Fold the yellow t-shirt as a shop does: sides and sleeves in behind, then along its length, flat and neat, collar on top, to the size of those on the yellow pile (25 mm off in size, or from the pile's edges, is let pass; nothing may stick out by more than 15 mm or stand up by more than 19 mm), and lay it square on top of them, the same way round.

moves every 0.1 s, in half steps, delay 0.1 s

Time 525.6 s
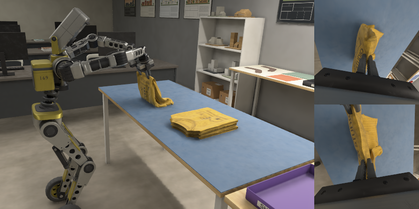C519 R488610712526593528582464544006e447563631 L473610741537592507582464544006e382549746

R475522487502500496500 L477522488500500496500
R473524485502500496500 L473526485502500496500e482494518
R471528485502500496500 L471528487502500496500e482498520
R470532483502500496500 L469530485503500494500e482494516
R468532482503500494500 L468532482503500494500e483490512
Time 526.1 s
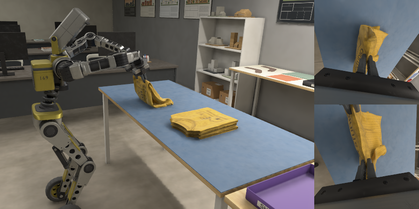C519 R481617709529591530581460543006e449563622 L466617738541591508581460543006e377547751

R466534482503500494500 L466534480503500494500e487496513
R464536482503500494500 L464536482503500494500e486504519
R464538480503500494500 L462538480502500496500e488516523
R464536480502500496500 L464536480502500496500e489522525
R470532483502500496500 L470532483502500496500e491526525
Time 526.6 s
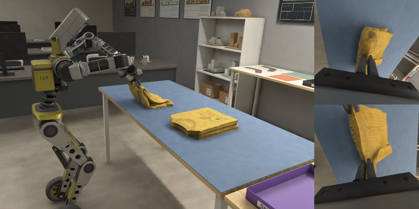C519 R471627703534588532578454542006e450565615 L456627732546588511578454542006e373547755

R473528487502500496500 L474532483500500496500e492546533
R473530485502500496500 L474532483500502496500e486602555
R469536485502500496500 L470534483502500496500e480644560
R464540482500500496500 L465538486505498494500e477648544
R464542480501500494500e502508498 L465540484505498494500e475628524
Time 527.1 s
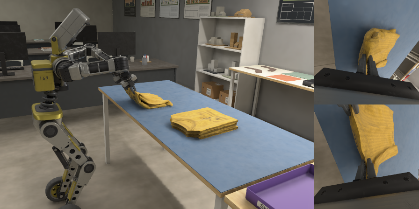C519 R463636699537586534577450541006e451568612 L448636727549587512577451541006e369568767

R464540480503500494500e503518494 L466540482503500494500e477606510
R464540480 L464540482e476590503
R466538480502500498500 L464538482502500496500e476582497
R466534482 L468534482e477572493
R468532482500500498500 L468534482500500498500e479558492
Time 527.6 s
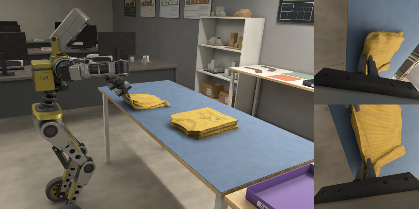C519 R453647694540584536575447540006e452573610 L438647723552584514575447540006e363597770

R470532483500500498500 L470532483500500498500e479550492
R469530485 L472528483e481546490
R473526487 L473526485502500498500e481542490
R475524487500500498500 L475524487e481536492
R479520488 L479520488e483530492
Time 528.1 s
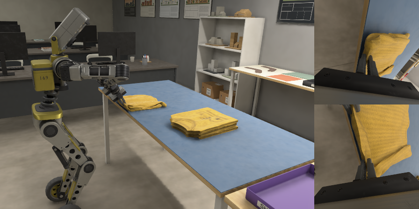C519 R446655689541584536574446540006e452579611 L430655718553583515574446540006e357611767

R481518490 L481518490e487524493
R483516490 L483516490e487522495
R487512493 L487512493
L492506495
R498502498
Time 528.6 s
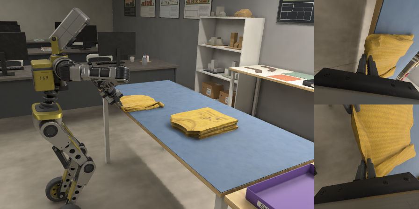C519 R441659687542583536574445540006e452582611 L426659716553583515574446539006e353617765

hold
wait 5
R498502500500500500512
R496504498500500500534
R492506495
R490506495500500500506
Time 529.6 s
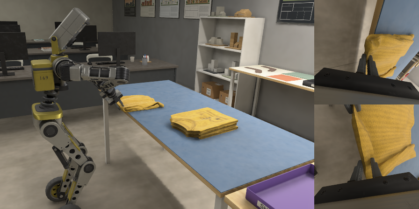C519 R441659687542583536574446540038e452583611 L425659716553583515574446539006e353617765

R492506497
R492502497
R489490491
R483476486
R480468484
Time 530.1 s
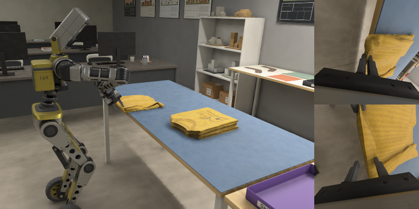C519 R438659685542583536574446540044e452584611 L426659716553583515574446539006e353617765

R480466484
R487464489
R493464491502504502500
R503464494504510502500
R510464499506516505500e499478492
